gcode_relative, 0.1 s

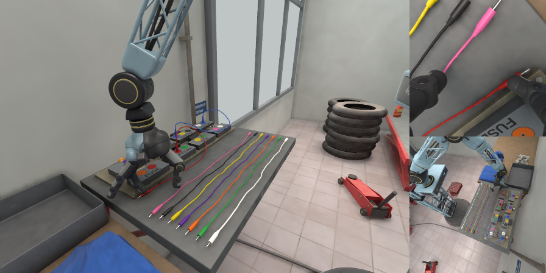R 740 160 37, -7 -4 -100, 88 47 -8, 73, tips 0 -50 176, 30 124 157, 0 47 178, -30 124 157. Base. Camera 416 526 378, 39 -84 -39, -91 -40 -5

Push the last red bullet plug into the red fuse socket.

G91 G1 X-2.1 Y0.6 Z1.4 A0.0 B0.0 C0.0 S74.0
